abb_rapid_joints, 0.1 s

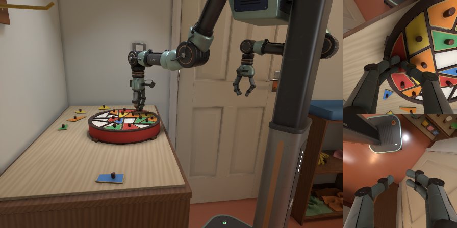R joints -45 -3 140 -2 -94 1, 182 -232 160, 0 0 -100, 100 -6 0, 25, tips 0 -22 146, 12 21 146, -12 21 146. L joints 20 -5 69 -5 -89 -64, 525 197 89, 0 0 -100, -42 91 0, 2, tips 0 10 145, 12 -8 147, -12 -10 147. Torso joints 939. Base. Camera -280 915 382, 61 -74 -29, -76 -65 3
T_ROB_R: MoveAbsJ [-45.5,-3.5,139.5,-2.4,-93.8,0.6], vmax, fine, tool0;
T_ROB_R: g_MoveTo 25.4;
T_ROB_R: Set_thumb [0.0,-21.7,145.6];
T_ROB_R: Set_index [11.5,20.8,146.5];
T_ROB_R: Set_middle [-11.5,20.8,146.5];
T_ROB_L: MoveAbsJ [20.5,-4.9,68.5,-4.5,-89.1,-63.6], vmax, fine, tool0;
T_ROB_L: g_MoveTo 1.9;
T_ROB_L: Set_thumb [0.0,10.3,145.4];
T_ROB_L: Set_index [11.5,-7.8,146.6];
T_ROB_L: Set_middle [-11.5,-9.7,146.8];
Set_torso [938.5];
Set_base [0.0,0.0,0.0];

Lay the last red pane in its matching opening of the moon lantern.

T_ROB_R: MoveAbsJ [-45.5,-3.5,139.6,-2.4,-93.7,0.5], vmax, fine, tool0;
T_ROB_R: g_MoveTo 25.2;
T_ROB_R: Set_thumb [0.0,-22.0,145.7];
T_ROB_R: Set_index [11.5,20.7,147.2];
T_ROB_R: Set_middle [-11.5,20.7,147.2];
T_ROB_L: MoveAbsJ [20.7,-4.9,67.3,-4.5,-88.1,-63.5], vmax, fine, tool0;
T_ROB_L: g_MoveTo 0.5;
T_ROB_L: Set_thumb [0.0,9.9,144.7];
T_ROB_L: Set_index [11.5,-7.0,145.8];
T_ROB_L: Set_middle [-11.5,-8.9,146.6];
Set_base [0.1,0.0,0.0];
